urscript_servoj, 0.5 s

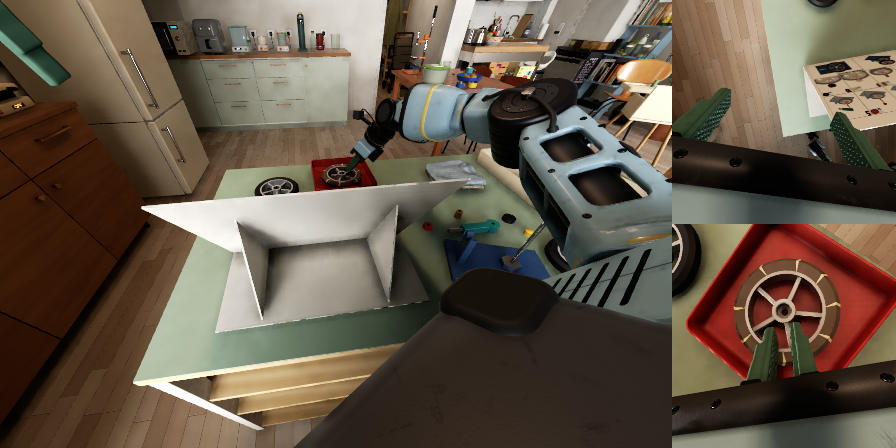R joints -41 132 47 52 139 -46 144, 711 -483 65, 50 22 -84, 38 -93 -2, 15. L joints 156 -1 -102 26 -57 100 -19, 638 63 390, 18 -22 -96, -77 -64 0, 110. Torso joints 345. Base. Camera 201 -49 431, 59 -43 -68, -59 -81 0
servoj([-0.7216, 2.3085, 0.8196, 0.9159, 2.4189, -0.8114, 2.5163]) # right
rq_move(220) # right
servoj([2.7298, -0.0135, -1.7822, 0.4508, -0.9871, 1.7489, -0.3283]) # left
rq_move(0) # left
set_torso([0.345])
set_base([0.000, 0.000, 0.0000])

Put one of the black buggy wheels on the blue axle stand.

servoj([-0.3089, 2.0643, 0.6339, 1.3254, 2.1948, -0.8627, 2.7100]) # right
servoj([2.7293, -0.0145, -1.7824, 0.4485, -0.9874, 1.7493, -0.3296]) # left
set_base([0.000, 0.000, -0.0001])
